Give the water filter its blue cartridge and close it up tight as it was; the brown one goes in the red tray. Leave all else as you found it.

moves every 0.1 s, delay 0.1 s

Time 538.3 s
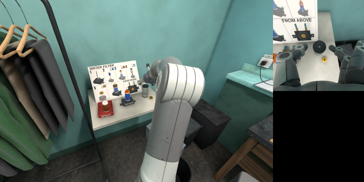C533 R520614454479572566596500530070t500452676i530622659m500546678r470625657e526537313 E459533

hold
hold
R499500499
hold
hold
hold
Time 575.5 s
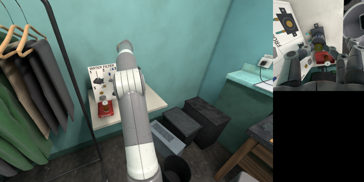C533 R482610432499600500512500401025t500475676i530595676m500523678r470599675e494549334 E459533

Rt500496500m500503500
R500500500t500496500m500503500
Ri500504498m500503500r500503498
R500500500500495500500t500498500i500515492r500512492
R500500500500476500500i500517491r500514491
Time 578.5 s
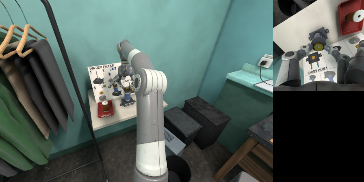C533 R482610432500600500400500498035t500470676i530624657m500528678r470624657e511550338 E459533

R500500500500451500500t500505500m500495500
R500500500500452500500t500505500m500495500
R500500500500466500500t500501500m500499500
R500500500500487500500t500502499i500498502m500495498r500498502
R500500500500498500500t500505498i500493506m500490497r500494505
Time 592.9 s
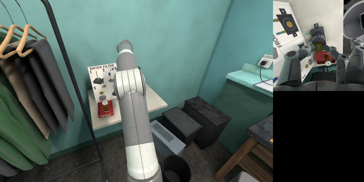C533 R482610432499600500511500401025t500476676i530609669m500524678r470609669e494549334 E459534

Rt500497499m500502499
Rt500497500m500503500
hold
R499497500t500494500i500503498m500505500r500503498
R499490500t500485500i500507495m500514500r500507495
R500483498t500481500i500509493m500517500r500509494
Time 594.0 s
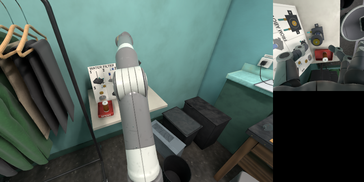C533 R483598428500600506518506402068t500453676i530623658m500544677r470620661e496543326 E459533

R504490476510487498500r500505496
R505491477510487498500
R504491477510488499500r500501499
R504491477510488499500r500501499
R504491477510487499500
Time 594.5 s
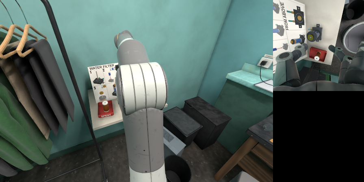C533 R485592416499596526541525412069t500453676i530624657m500545677r470624658e503531300 E459533

R504491477510488498500
R504492479509489498500
R503493483507491499500
R502495487505493500500
R502497492503495500500
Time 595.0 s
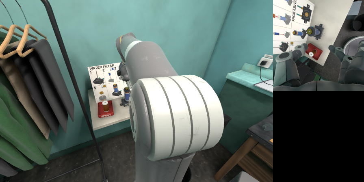C533 R487587404494590543560538429069t500453676i530625657m500545677r470623658e511528278 E459533

R501498496502498500500
hold
hold
hold
hold
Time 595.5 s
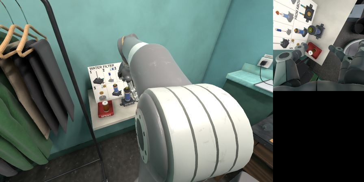C533 R487586402492588546563540434069t500453676i530625657m500545677r470623658e513528273 E459533

hold
hold
hold
hold
hold
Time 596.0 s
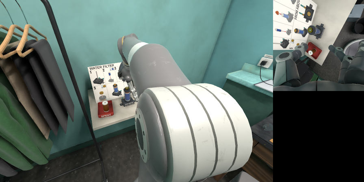C533 R487586402492588546563540434069t500453676i530625657m500545677r470623658e513528274 E459533

hold
hold
hold
hold
hold
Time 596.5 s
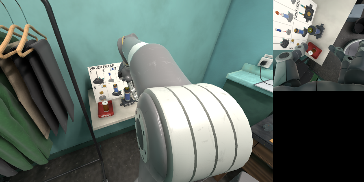C533 R487586402492588546563540434069t500453676i530625657m500545677r470623658e513528274 E459533

done
